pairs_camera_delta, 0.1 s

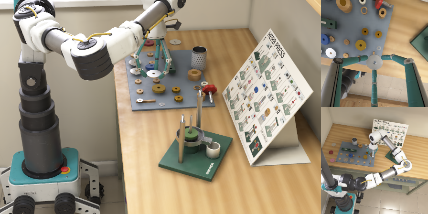R -22 -118 1804, -2 83 56, -20 54 -82, 47, tips 0 -30 199, 26 15 199, -27 15 199. Base. Camera 1025, 2 -83 -55

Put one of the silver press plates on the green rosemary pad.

position x=+27 y=+12 z=-68 rotation rx=-0.4 ry=-2.9 rz=-1.9 grip=-14 thumb thumb_x=+0 thumb_y=+7 thumb_z=-2 index index_x=-10 index_y=-6 index_z=-3 middle middle_x=+10 middle_y=-6 middle_z=-2 | base forward=+0 left=+0 turn_left=+0.0
